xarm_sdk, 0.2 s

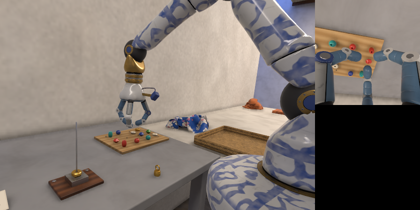R 499 182 88, 0 1 -100, 14 99 1, 27, tips 0 -22 132, 18 11 133, -19 11 132. Base. Camera -72 486 272, 80 -58 -16, -57 -82 7
arm.set_servo_cartesian([499.3, 181.8, 87.9, 179.4, 0.0, 171.9])
arm.set_gripper_position(161)
arm.move_thumb(0.0, -21.6, 132.3)
arm.move_index(18.5, 10.8, 132.6)
arm.move_middle(-18.6, 10.6, 132.2)
base.move(0.0, 0.0, 0.0)

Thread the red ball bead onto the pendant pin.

arm.set_servo_cartesian([518.6, 150.1, 61.6, 179.4, 0.0, 170.4])
arm.set_gripper_position(163)
arm.move_thumb(0.0, -21.0, 131.8)
arm.move_index(18.7, 10.9, 132.8)
arm.move_middle(-18.4, 10.0, 132.4)
base.move(0.1, -0.1, 0.0)
